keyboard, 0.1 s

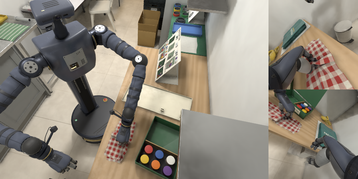R -335 867 167, 1 100 0, 92 0 -39, 36, tips 15 21 125, 24 72 126, 6 72 125, -10 40 66, -21 38 59. L -82 986 321, 0 100 -1, 35 1 94, 0, tips 15 -35 125, 24 -48 125, 7 -50 125, -10 -42 57, -22 -41 52. Base. Camera 1002, 0 81 59, 100 0 0

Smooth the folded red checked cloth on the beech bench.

R> x1 L> r5
